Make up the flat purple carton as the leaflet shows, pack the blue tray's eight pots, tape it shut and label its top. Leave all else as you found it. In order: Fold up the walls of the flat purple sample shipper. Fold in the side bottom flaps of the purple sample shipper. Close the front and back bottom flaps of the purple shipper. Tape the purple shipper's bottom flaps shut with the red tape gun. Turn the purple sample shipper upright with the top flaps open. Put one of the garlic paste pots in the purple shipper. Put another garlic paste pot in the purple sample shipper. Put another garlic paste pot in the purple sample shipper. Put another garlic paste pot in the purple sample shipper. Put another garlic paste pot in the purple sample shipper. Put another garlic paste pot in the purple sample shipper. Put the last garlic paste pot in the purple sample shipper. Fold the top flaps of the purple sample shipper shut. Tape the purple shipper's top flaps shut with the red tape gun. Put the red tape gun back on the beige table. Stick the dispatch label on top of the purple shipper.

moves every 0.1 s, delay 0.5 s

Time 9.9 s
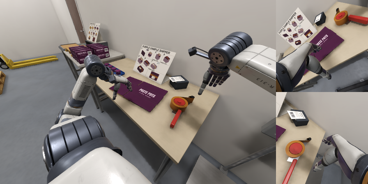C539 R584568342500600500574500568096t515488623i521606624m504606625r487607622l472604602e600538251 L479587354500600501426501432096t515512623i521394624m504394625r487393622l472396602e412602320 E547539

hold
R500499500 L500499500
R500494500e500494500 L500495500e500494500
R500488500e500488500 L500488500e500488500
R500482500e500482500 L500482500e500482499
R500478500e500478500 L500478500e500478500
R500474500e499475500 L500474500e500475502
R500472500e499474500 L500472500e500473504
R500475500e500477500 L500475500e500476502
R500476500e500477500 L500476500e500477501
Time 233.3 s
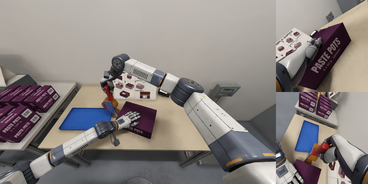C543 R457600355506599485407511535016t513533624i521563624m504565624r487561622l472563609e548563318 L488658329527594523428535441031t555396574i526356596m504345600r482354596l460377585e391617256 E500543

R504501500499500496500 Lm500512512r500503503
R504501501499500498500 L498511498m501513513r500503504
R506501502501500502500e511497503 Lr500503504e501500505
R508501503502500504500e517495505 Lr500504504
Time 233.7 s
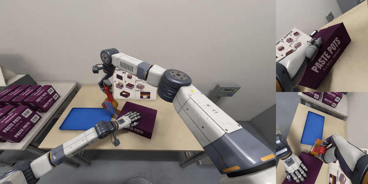C543 R457599355527594477412534533019t512535623i521567625m505570625r487561622l472563609e534554315 L489659329527594522427535441031t555396574i527355596m505345600r483354596l460377585e392617256 E500543

R509501505502500504500e515495503 Lr500503503e502499504
R506501506e508496501 Lr500503503
R504502508500500501500t506530486m500485494 Lm501513513r500503503
R502501508499500498500 Li501504504
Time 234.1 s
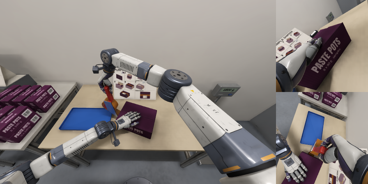C543 R457599355526594478411532533018t513535623i521567625m504569625r487561622l472563609e535554316 L488659329527594523427535441031t555396574i527356596m504346601r482354596l460377585e392617256 E500543

R502501506498501495500
R500500503497500492500 Li500505504r500504504
R500500502496500491500 Lm500514513
R501500501497500491500 Lr500504505
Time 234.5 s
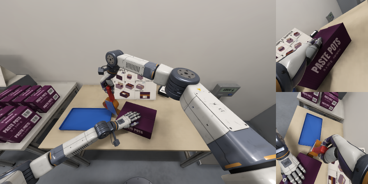C543 R458600357520596481409525534018t513534624i521566625m504568625r487561622l472563609e541554318 L488659330527594523427535441030t555396574i527356597m504346601r482355597l460377585e391617256 E500543

Li500506506
Rt507529487m501483494 Li500505505
Lr500503504
Li500505505
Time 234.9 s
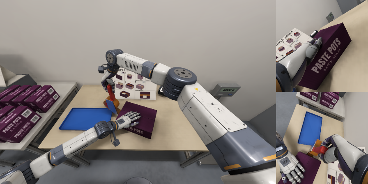C543 R459600359523595479410529533018t514534624i521566625m504568625r487561622l472563609e537553316 L488658330527594523427535441030t555396574i527357597m504346601r482355597l460377585e391617256 E500543

R504500500 Lr500503503
R507490501497499496500 Li500504505
R512479502497497497500 Lr500502502
R519475499499497499500 Li500505506r500503503
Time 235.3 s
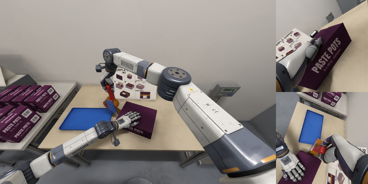C543 R458600359527594478412533533019t514535623i521567625m504570625r487561622l472563609e533552315 L488658330527594523427535441029t555396574i527358597m504347602r482355598l460377585e391617256 E500543

R525478495501498502500 Li500504505
R531484491502500506500e554492509 Li500503504
R535490489502500508500e560494506
R537494487502500509500
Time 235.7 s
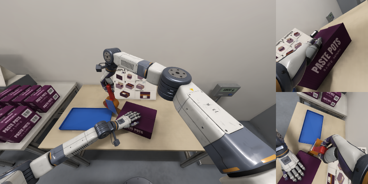C543 R459599359527594478411533532019t514535623i521568625m505570625r487561622l472563609e533552315 L488658330527593523427535441029t555396574i527357597m504347602r482355598l460377585e391617256 E500543

R537495487502500509500 Li500503503
R537498487503500509500
R537500488503500508500t505528488i499476492m500481494
R537504487502500508500 Li500503504
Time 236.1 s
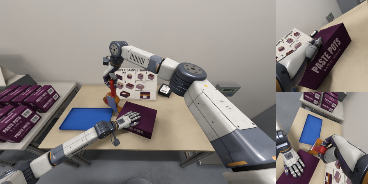C543 R466590358519596481408524530019t515535623i521568625m505570625r487561622l472563609e548549318 L488658329527594523427535441030t555396574i527357597m504347602r482355598l460377585e391617256 E500543

R537505488502500508500 Lm501514513
R536508488502500507500 Li500503503
R536509488502500507500e541512479 Li500506506
R535511488501500506500 Li500505505
